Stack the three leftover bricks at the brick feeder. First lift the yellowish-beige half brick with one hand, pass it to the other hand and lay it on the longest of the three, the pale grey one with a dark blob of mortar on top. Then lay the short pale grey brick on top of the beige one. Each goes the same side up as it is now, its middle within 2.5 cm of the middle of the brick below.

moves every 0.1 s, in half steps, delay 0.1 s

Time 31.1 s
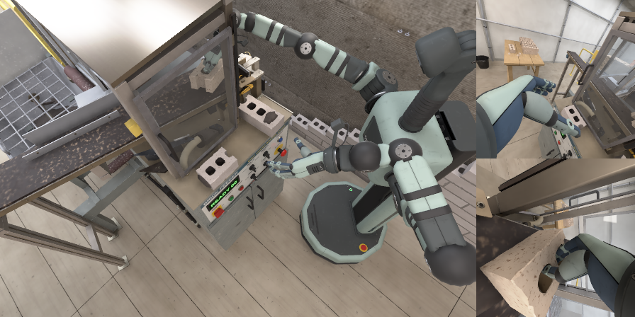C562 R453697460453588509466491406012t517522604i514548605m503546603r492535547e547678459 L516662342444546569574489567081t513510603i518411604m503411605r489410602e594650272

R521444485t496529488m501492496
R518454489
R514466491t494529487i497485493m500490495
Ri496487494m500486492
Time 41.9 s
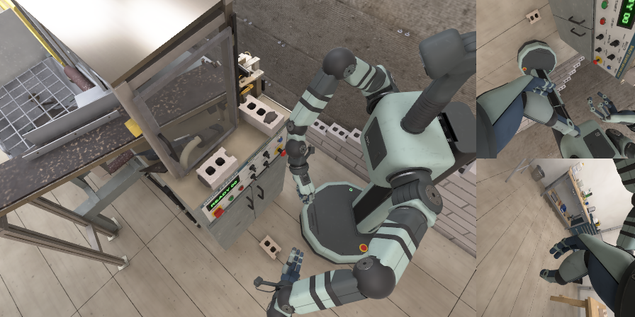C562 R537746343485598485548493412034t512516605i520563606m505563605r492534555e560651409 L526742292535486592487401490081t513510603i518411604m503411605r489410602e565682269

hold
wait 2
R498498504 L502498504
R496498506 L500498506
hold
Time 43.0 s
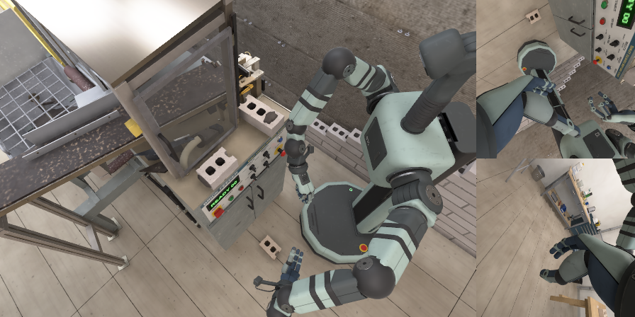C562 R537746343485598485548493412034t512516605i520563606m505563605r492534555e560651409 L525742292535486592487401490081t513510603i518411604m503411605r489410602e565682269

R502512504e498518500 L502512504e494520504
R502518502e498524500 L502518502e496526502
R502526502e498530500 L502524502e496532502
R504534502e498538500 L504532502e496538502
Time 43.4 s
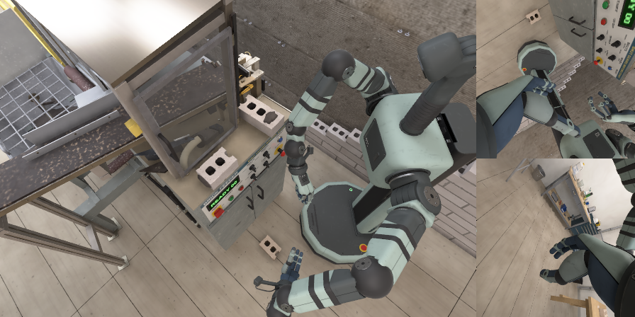C562 R537749344485598484548493412034t512516605i520563606m505563605r492534555e560654409 L525744292535486592487401490081t513510603i518411604m503411605r489410602e565685269

R504538502e498542500 L504538504e496544502
R502542502e496546498 L502542502e496548502
R502548502e494550496 L502548502e494554500
R502552502e492552496 L502550502e494554500
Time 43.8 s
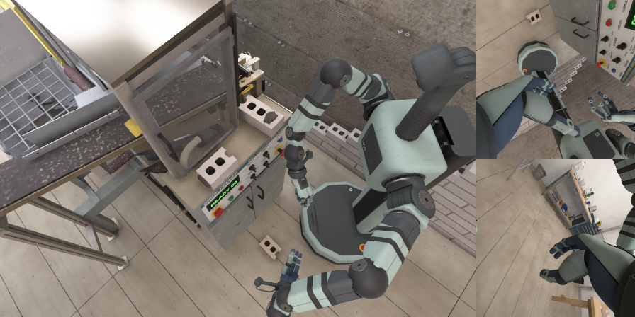C562 R537759344485598485548493412034t512516605i520563606m505563605r492534555e559665409 L525754292535486592487401490081t513510603i518411604m503411605r489410602e564696269

R502550502e494550498 L502548504e494552502
R502542502e496546498 L502542502e496548502
R502538502e498544500 L504538502e496546502
R502542504e498546498 L504542502e496548502
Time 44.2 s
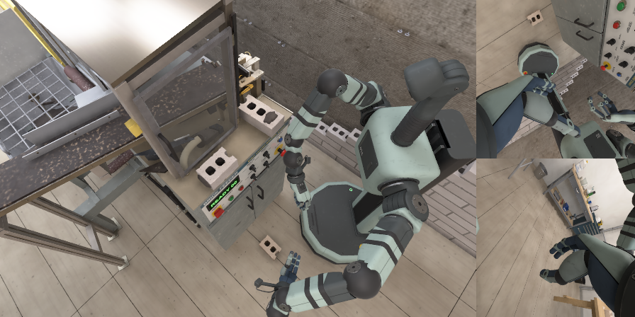C562 R537769343485598485548493412034t512516605i520563606m505563605r492534555e559675409 L525764292535486592487401490081t513510603i518411604m503411605r489410602e564705269

R502544502e496548498 L502544504e496550502
R502540502e498546500 L502540502e496548502
R502540502e498546500 L502538502e498546502
R502542502e498546500 L502542502e498548502
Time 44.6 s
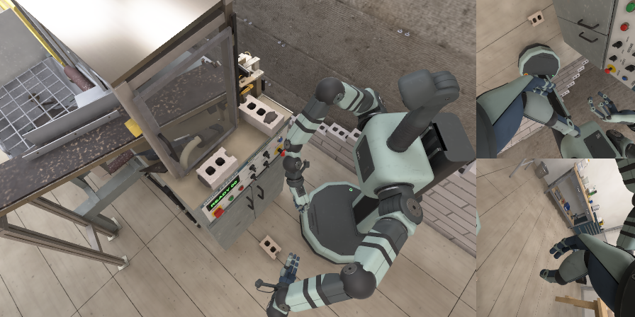C562 R537778343485598485548493412034t512516605i520563606m505563605r492534555e559684409 L525774292535486592487401490081t513510603i518411604m503411605r489410602e564715269

R502546502e496548498 L502544502e496550500
R502542502e496546500 L502542502e496548502
R502540502e498544500 L502538502e496546502
R502542502e498546500 L504540504e496548502
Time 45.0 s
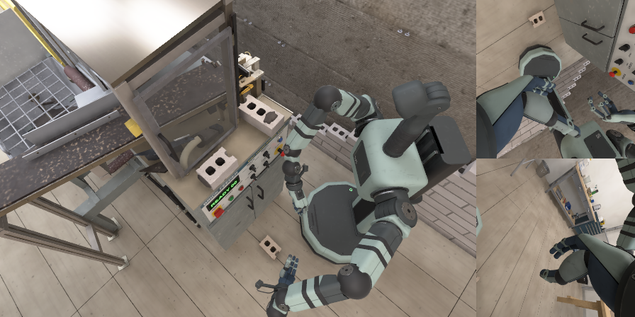C562 R537788343485598485548493412034t512516605i520563606m505563605r492534555e559693409 L525783292535486592487401490081t513510603i518411604m503411605r489410602e564724269

R502542502e498546500 L504540504e496548502
R502544502e498548498 L502544502e496550502
R502542502e498546500 L502542502e496548500
R502544502e496546500 L502544502e496548500
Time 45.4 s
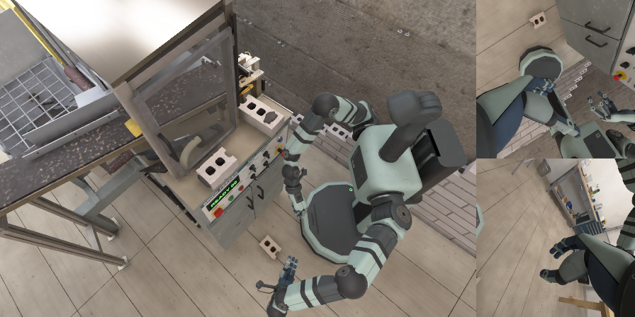C562 R537797344485598485548493412034t512516605i520563606m505563605r492534555e559703408 L525793292535486592487401490081t513510603i518411604m503411605r489410602e564734269

R502542502e496544500 L502540502e496546500
R502540502e498544498 L502540502e496546502
R502538502e500544500 L502538502e498544502
R502540502e498546500 L502540502e498548502
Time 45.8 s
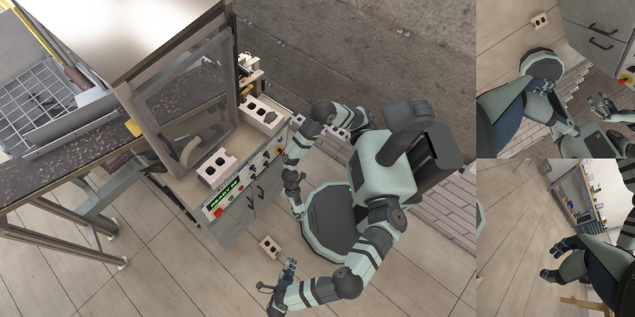C562 R537806343485598485548493412034t512516605i520563606m505563605r492534555e559712408 L525802292535486592487401490081t513510603i518411604m503411605r489410602e564743269

R502544502e498548500 L502542502e496550502
R500544502e498548498 L502544502e496550502
R500544502e498548498 L502544502e496550500
R502542502e498546500 L502542502e498548500
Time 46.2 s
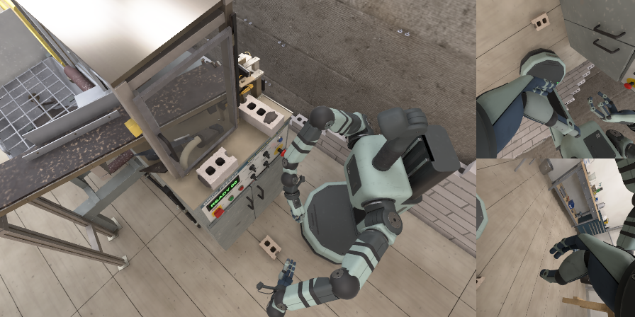C562 R537816344485598485548493412034t512516605i520563606m505563605r492534555e559721408 L525811292535486592487401490081t513510603i518411604m503411605r489410602e564752269

R502542502e498546500 L502540502e498546502
R502542502e496546500 L502542502e496548502
R502542502e498546500 L502540502e496548502
R502542502e498546500 L502540502e498546502
